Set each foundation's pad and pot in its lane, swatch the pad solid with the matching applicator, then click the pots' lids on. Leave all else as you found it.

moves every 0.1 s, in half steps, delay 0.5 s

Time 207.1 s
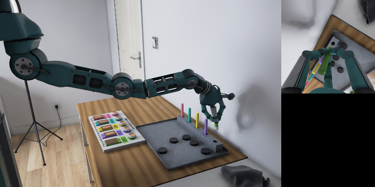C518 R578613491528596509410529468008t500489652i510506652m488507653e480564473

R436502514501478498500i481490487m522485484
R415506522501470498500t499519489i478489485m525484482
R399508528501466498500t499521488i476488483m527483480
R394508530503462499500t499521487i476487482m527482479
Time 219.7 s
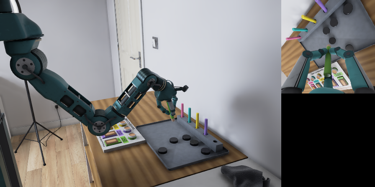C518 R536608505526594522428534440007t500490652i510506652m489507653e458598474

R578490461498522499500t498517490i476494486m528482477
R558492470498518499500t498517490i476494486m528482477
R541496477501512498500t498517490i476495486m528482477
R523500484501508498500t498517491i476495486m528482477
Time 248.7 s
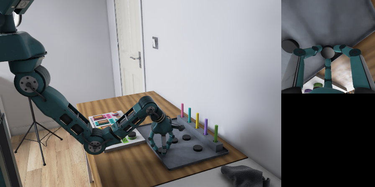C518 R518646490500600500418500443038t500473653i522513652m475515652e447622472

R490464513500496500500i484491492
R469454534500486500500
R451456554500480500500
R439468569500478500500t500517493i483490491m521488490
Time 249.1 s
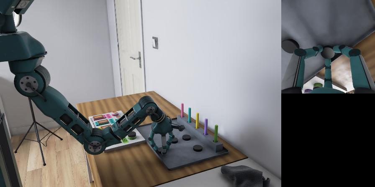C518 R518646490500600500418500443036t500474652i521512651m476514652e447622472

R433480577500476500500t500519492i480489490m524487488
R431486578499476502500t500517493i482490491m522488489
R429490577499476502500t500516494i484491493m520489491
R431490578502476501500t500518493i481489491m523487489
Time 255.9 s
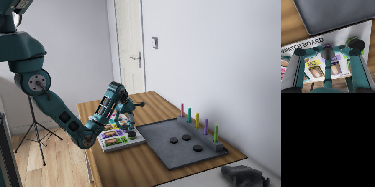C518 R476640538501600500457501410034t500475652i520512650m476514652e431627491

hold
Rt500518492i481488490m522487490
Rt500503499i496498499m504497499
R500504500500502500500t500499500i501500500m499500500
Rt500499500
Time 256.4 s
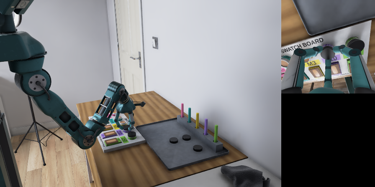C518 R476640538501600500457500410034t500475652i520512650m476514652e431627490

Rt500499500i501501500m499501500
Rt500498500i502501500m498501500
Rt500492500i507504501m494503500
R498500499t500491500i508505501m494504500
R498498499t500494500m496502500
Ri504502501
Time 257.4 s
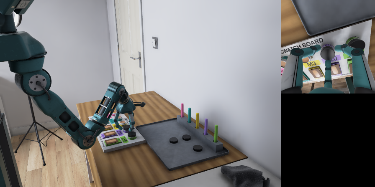C518 R476641538501600500456500410053t500464652i529517651m469518652e430627490

Rt500502500i498499500m502499500
Rt500505500i496498500m504498500
hold
Rt500504500i496498500m504498500
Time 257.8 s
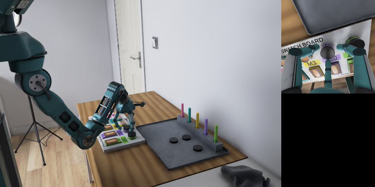C518 R476640538501600500456500410056t500464652i531518652m468518652e430627490

Rt500504500i496498500m504498500
Rt500504500i496498500
Rt500504500i496498500m503498500
Rt500504500i496498500m504498500
Rt500499500i496498500m499500500
Rt500501500i499499500m501499500
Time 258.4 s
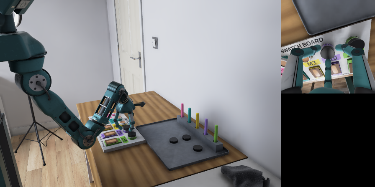C518 R476640538501600500456500410046t500469652i527516652m472516652e430627490

Rt500509497i490494496m511494496
Rt500518493i481489490m521488490
Rt500516494
Rt500515494m519489491
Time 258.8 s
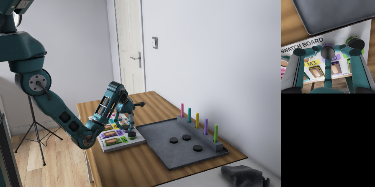C518 R476640538501600500456500410040t500472653i523513653m474515652e430627490

Rt500515493
Rt500516493m519488491
Ri482489491m520488490
Rt500519491i478487487m524486487
R500508500t500522489i474485484m527484484
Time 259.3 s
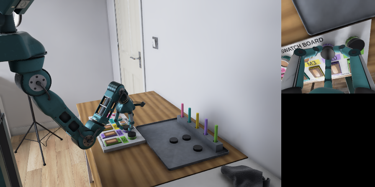C518 R476640538501600500456500410036t500474652i521512652m476514652e430627490

R502518501t500523489i473484484m529483483
R502522501i473484483m529482482
R502528501t500526487i470483481m532481480
R502534501t500527486i469482479m533480478
R500538500m533481479
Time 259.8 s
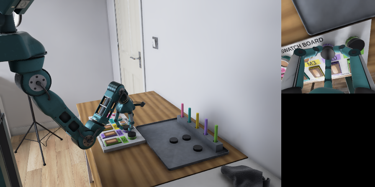C518 R476640538501600500456500410035t500474652i521512651m476514652e430627490

R500538500
R505504504500500500500
hold
hold
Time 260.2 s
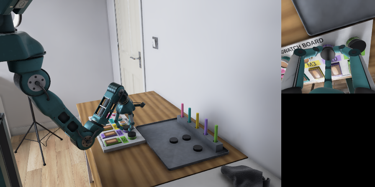C518 R476642538502600501457502410034t500475651i521512651m476514651e430628490

hold
hold
hold
R503506503
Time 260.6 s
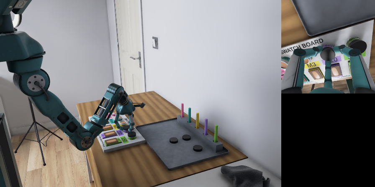C518 R476641538502600502457503410034t500475651i520512650m476514651e430628490

R502504501
R502504501
R500502500
R500500500497500501500
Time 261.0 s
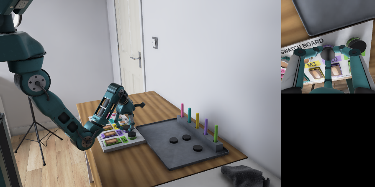C518 R476642538502600502456503410034t500475651i520512650m476514651e430628490

R500498500496500505500
R498496499
R499494497
hold
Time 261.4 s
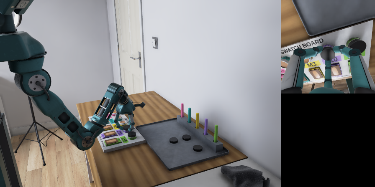C518 R476641538502600502457502410034t500475651i520512650m476514651e429628489

R500496500
hold
hold
hold
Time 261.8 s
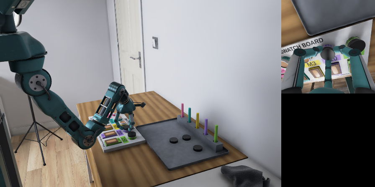C518 R476641538500600500456500410034t500475651i520512650m476514651e431627490

R500506500
R500510500
R500510500
hold
R500506500
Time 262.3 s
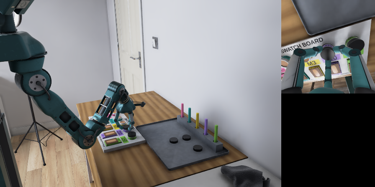C518 R476640538500600500456500410034t500475651i520512650m476514651e431627491

hold
hold
Rt500521490i476485486m526484486
Rt500507498i491495497m509494497
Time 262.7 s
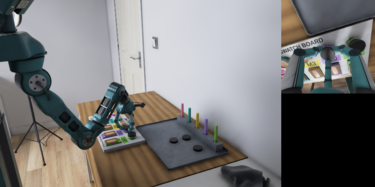C518 R476641538500600500456500410034t500475651i520512650m476514651e430627490

R500506500497498501500t500499500i500500501m500500501
R500502500t500499500i501500500m499500500
R500492500t500499500i501501500m499501500
R505478498500502500500t500498499i501501499m499501499
R527462488500500500500t500494500i506503500m495503500
R554456474500496500500t500491500i509505500m493504500
R577468463500494500500t500493501i508505501m494503501
R588486457500494500500m498501501
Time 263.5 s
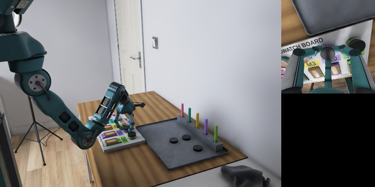C518 R476641538500600499457499410039t500472652i522513652m474515652e431627491

R594496458500494500500m500500501
R594500458500494500500
R595502456500494500500
R595504456501494498500
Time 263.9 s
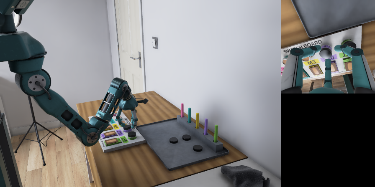C518 R483634534500600499459499409052t500465652i529517651m469518652e440622491

R593504457501494498500
R590506458501496498500
R585510460501496498500
R573514466501496498500
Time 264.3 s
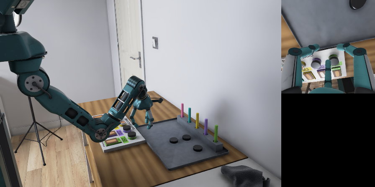C518 R501633526499600499462499407057t500463652i532518652m468518653e449617488

R556516473501496498500
R539518483
R519516491
R505510498498500499500
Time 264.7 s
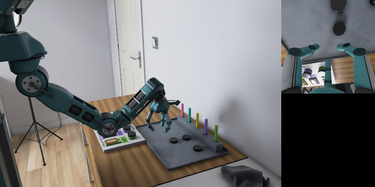C518 R523634516499600500466499406057t500463652i532518652m468518653e463607482

R500504500
hold
hold
R500506500t500501500i498499500m503498499
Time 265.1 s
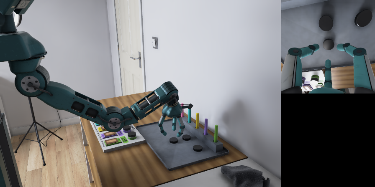C518 R534638511500600500468500405057t500463652i532518652m468518653e468601480

R499514502t500508498i491495498m510494497
R499524502t500502500i497498500m504498499
R499530502502498501500t500508498i490494497m510494497
R500528500t500497501i504502501m495503501
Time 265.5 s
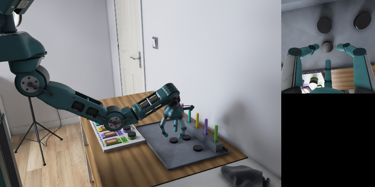C518 R534639511500600499468499405057t500463652i532518652m468518653e467601480

R501522498501500498500m495503502
R500514500m493504502
Ri503502501
R500502500
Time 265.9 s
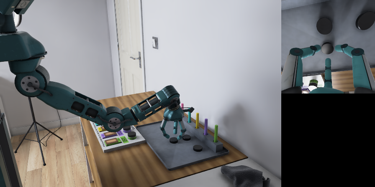C518 R534643511500600500469500405044t500468651i526515651m475514651e467602480

R500502500
hold
hold
Rt500504500i496498500m504498500
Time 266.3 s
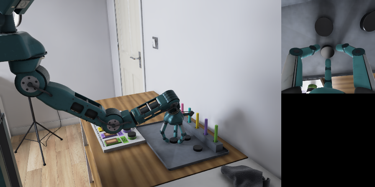C518 R534646511500600500469500405052t500465652i530517652m471517652e466604480

hold
Rt500504500i496498500m504498500
Rt500504500i496498500m504498500
Rt500504500i496498500m504498500
Rt500504500i496498500m504498500
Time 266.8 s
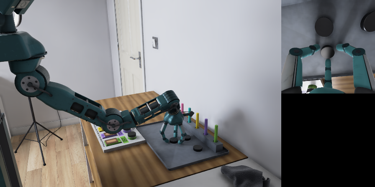C518 R534647511500600500469500405053t500465652i530517652m470517652e466604480

Rt500499500i496498500m499500500
Ri499499500
Rt500508497i491495496m511494496
Rt500516494i482490491m520488491
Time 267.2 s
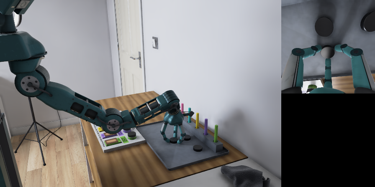C518 R534647511500600500469500405041t500471652i525514652m475515652e466604480

Rt500523491i474485485m528484485
Rt500519492i478487488m524486488
R497492501t500515494i483490492m519489491
R494480504
R475470517
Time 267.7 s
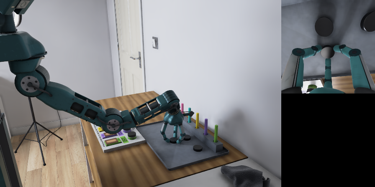C518 R534646511500600500469500405037t500472652i522513652m476514652e466604480

R451466535
R429468549
R416474558t500517493i481489490m521488489
R413482559t500519492i479488488m524486487
